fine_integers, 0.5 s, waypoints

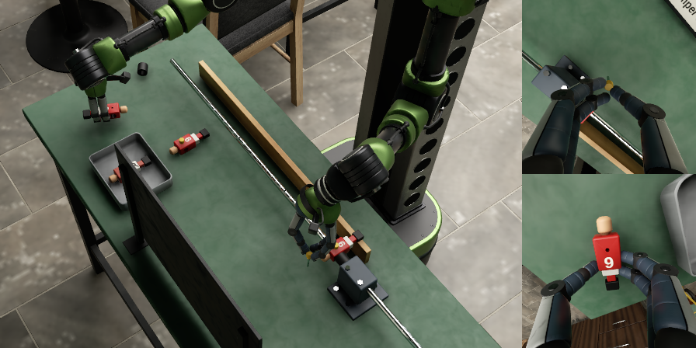R 675 -258 47, 0 0 -100, 39 92 0, 25, tips 0 -21 145, 12 22 147, -12 20 146. L 487 381 136, 26 23 -94, 66 -75 0, 2, tips 0 10 146, 12 -12 147, -12 -5 145. Base. Camera 997 987 1530, -31 -48 -82, -85 53 1
67518,-25831,4691,6264,30741,-27,2514,0,-2118,14461,1152,2241,14664,-1152,1971,14633,48733,38109,13557,-27881,-10417,-4892,154,0,1010,14598,1152,-1239,14749,-1151,-468,14524,0,0,0

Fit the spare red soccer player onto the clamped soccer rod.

66932,-26238,16536,8263,29381,535,1056,0,-888,14091,1151,1013,14318,-1152,1013,14355,48749,38077,13621,-27888,-10425,-4899,0,0,612,14441,1151,-386,14446,-1151,-429,14516,15,0,0
